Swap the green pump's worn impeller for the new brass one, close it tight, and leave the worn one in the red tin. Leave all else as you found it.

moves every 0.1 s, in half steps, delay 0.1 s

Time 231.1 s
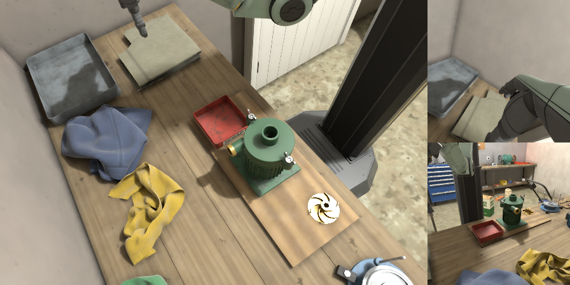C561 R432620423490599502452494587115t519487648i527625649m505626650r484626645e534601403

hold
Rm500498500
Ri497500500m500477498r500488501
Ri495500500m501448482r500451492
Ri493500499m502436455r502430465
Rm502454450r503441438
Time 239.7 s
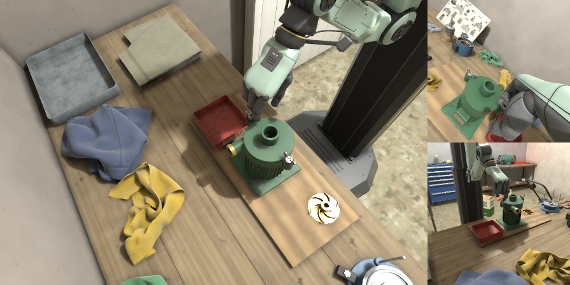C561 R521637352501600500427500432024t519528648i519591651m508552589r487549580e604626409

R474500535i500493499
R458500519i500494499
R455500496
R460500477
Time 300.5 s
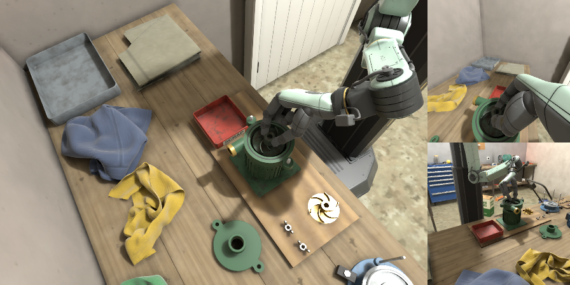C561 R522641333452583472444496583006t518538648i521573650m508554575r486552567e599626402

hold
R502502501500504500500
R502500501500506500500
R502498501500506500500
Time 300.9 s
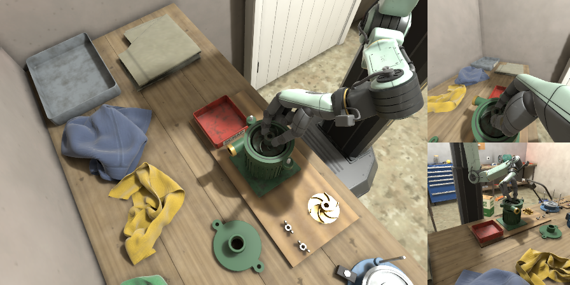C561 R522641334451583472445496584006t519538648i521573650m508554575r486552567e599626402

R502494501500508500500
R502490501
R500486500
R502486501
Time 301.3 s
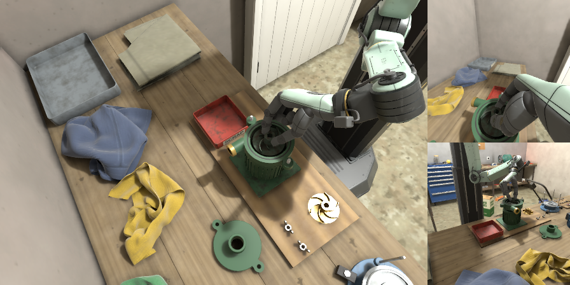C561 R522640334450583474449496586006t519538648i521573650m508554575r486552567e599626400

R502486501
R500490500
hold
hold
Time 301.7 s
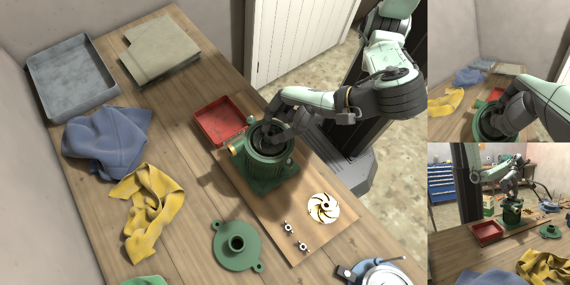C561 R522638334450583474449496586006t519538648i521573650m508554575r486552567e598625399

R502488501
R500478503
R496468505
R490464507
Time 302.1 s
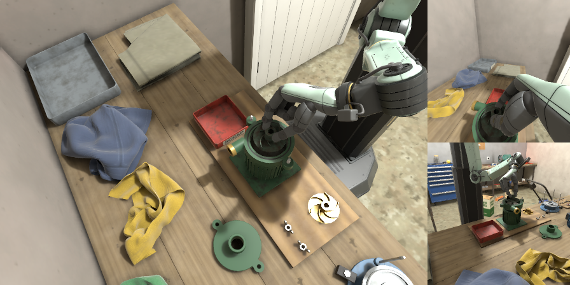C561 R522636334450583474449496586006t519538648i521573650m508554575r486552567e598625398

R476470519500498500500
R456478535500496500500
R439486552500496500500
R426492562499496502500
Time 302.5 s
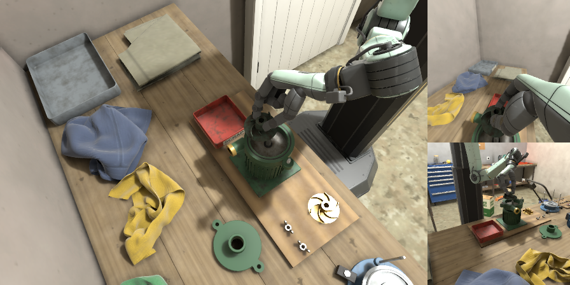C561 R515629339451583473447496585006t519538648i521573650m508554575r486552567e597625398

R425512566499494502500
R432534564499494502500
R444558558500494503500
R457576550502494501500
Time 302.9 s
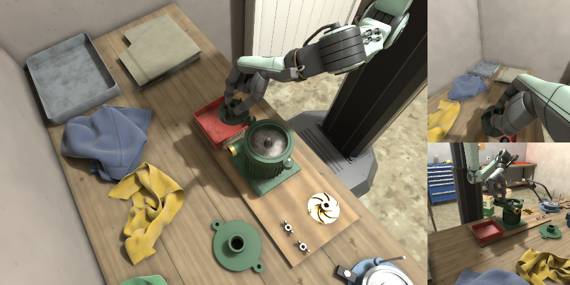C561 R499634353453583470443497582006t519538648i521573650m508554575r486552567e598626404

R467586548500494503500
R473588542499496502500
R480580537499496502500
R484566531500496503500
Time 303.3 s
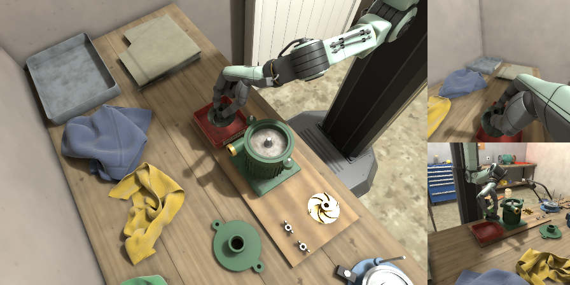C561 R492652363454583468439497579006t519538648i521573650m508554575r486552567e605626410

R489548522
R495532514500498500500
R498514506
hold
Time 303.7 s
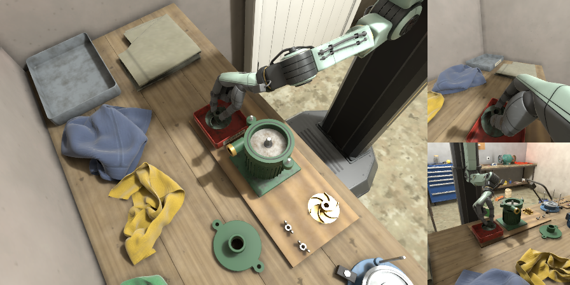C561 R489662367455583467437496578006t519538648i521573650m508554575r486552567e608626412

hold
R500514500
R502532501
R503544502
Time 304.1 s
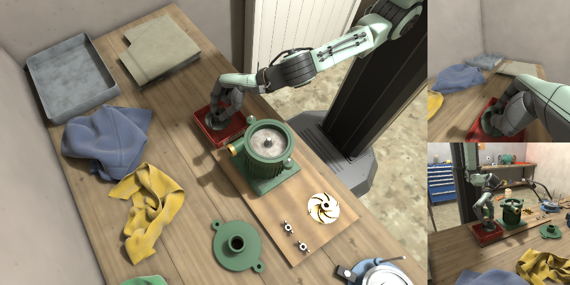C561 R489664367454583467438496578006t519538648i521573650m508554575r486552567e608626412

R503546502
R500536503
R500522503
R502510501
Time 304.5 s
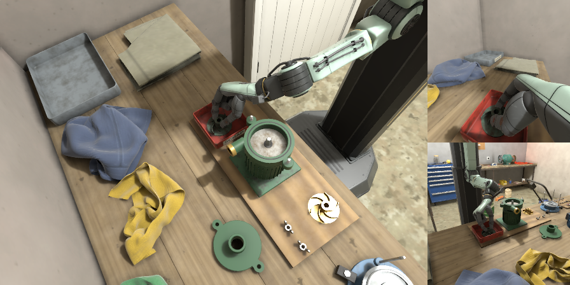C561 R489673368454583467438496578006t519538648i521573650m508554575r486552567e609626413

hold
hold
hold
Rt505526490i505474489
Rt501509497i501491497
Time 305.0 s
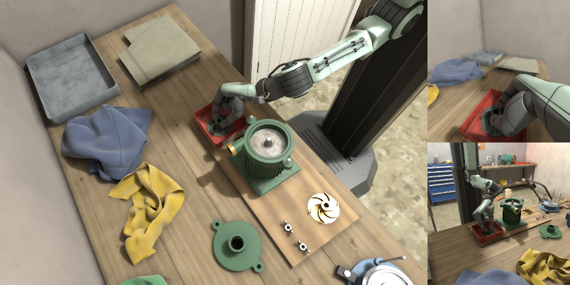C561 R490673368454583467438496578006t520538648i521573650m508554575r486552567e609626413

Rt500499500i499500500
R498498499i498500500
R498490499t500499500i500501500
R500476500
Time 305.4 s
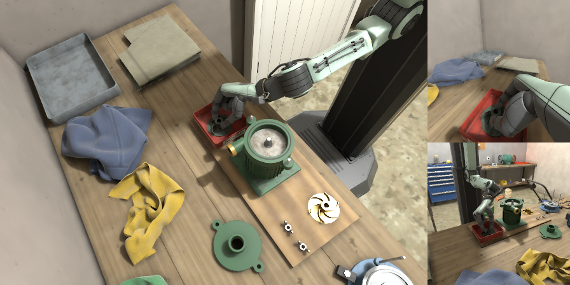C561 R490673368454583467438496578010t520536648i521575650m508554575r486552567e609626413

R500454500t500498500i500502500
R501436498500496500500t500494500i499506500m500498503r500498503
R503418492500494500500t499491501i498510500m500500505r500497507
R511408486500492500500t500489501i499511500m500499509r500497508
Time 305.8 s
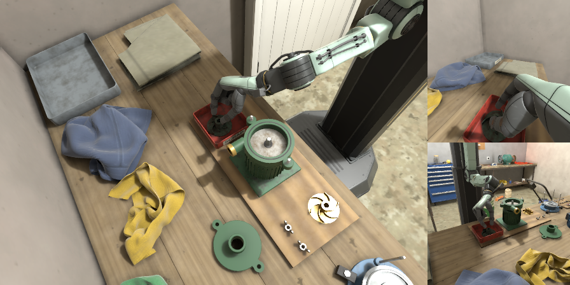C561 R490664367455583467437496577013t520534648i521578650m508554576r486552568e609626413

R523408472500490500500t499492500i499508500m500501506r500498508
R536414462503488500500t500495500m500500503
R550426453500488500500i500502500m499499506r500500503
R561438446500490500500
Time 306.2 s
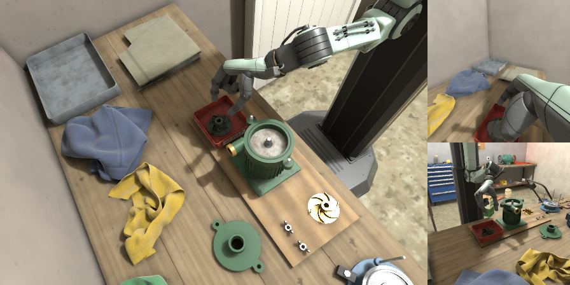C561 R494647363457583465432496574028t520524649i519588650m508553584r486548577e608626413

R569448445500490500500r500500501
R573456443498488499500
R577466441498488499500
R578474439501490498500
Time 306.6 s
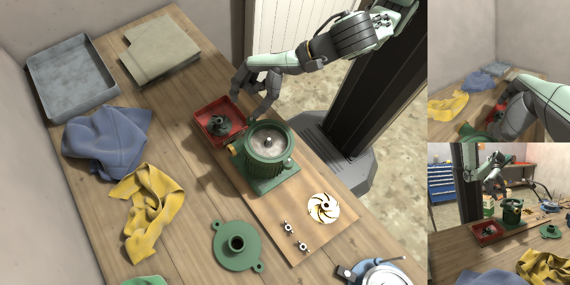C561 R510632350460583461426496567030t520522649i520590650m508552589r486548579e607626414

R580488437501490498500
R578500433498488499500
R576516432498488499500
R573532433500488497500
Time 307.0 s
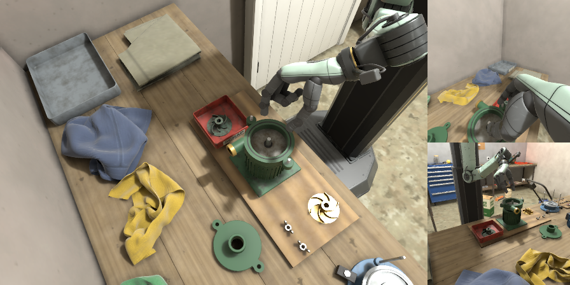C561 R527629336462583458421495561030t520522649i520590650m508552589r486548579e604626414

R568546433500488497500
R559556434498488499500
R554566438498488499500
R550572440501488498500
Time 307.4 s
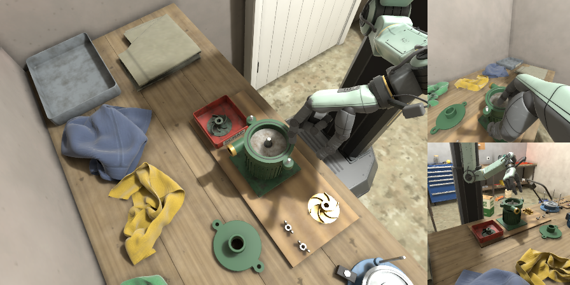C561 R542638322466583455417495555030t520522649i520590650m508552589r486548579e602626412

R546576442501490498500
R542578444498490499500
R537572450498490499500
R531564458500490497500
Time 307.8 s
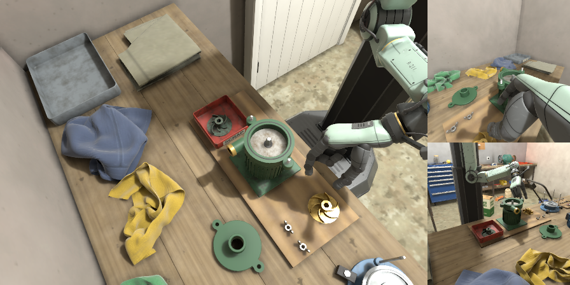C561 R553654309469583453413495549030t520522649i520590650m508552589r486548579e602626408

R520548470500492497500
R513530480
R507516490500498500500
R504506498500498500500
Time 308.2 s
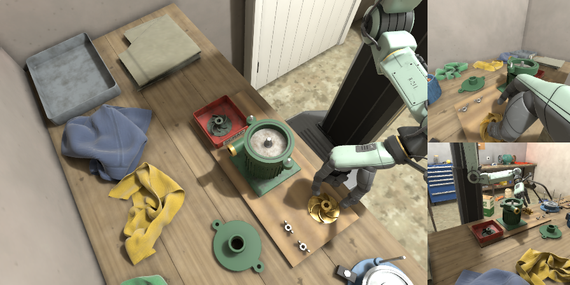C561 R558664302472583452411496544030t520522649i520590650m508552589r486548579e602626405

hold
R499498502
R497502500t500502500i500498500
R498520499t500506500i500494500
